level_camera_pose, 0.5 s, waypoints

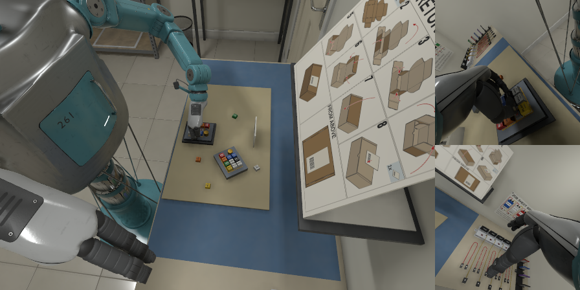R -142 289 69, 0 100 0, 95 0 -32, 96, tips 15 -12 123, 21 106 124, 4 106 125. L -106 784 587, 0 100 0, 5 0 100, 5, tips 17 -32 107, 18 -60 109, 6 -44 67. Base. Camera 818, -3 83 56, 100 3 0
R465572267500600500595500468096t500500500i500500500m500500500 L474696397500600500505500600005t500500500i500500500m500500500 B500500500

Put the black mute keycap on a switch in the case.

L474696397500600500505500600007t500502500i500498500
